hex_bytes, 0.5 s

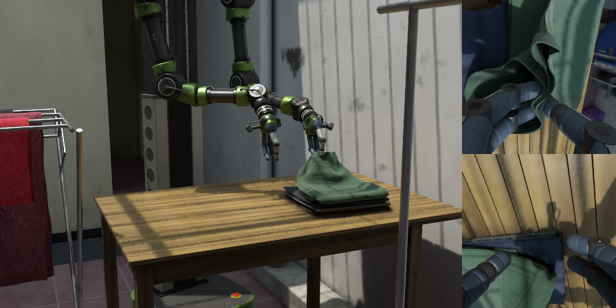R 148 365 1908, 14 98 -13, -22 15 96, 53, tips 0 -36 146, 12 34 147, -12 34 146. L 319 358 1904, 15 83 -54, 25 -56 -79, 0, tips 0 6 146, 12 -8 147, -12 -9 147. Base. Camera 1328, 0 18 98, 100 1 0

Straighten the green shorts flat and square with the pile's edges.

80080080080080080093A8008008008008008008008008007F0B007018A67A7828FFF800800800800800800800800800800800800
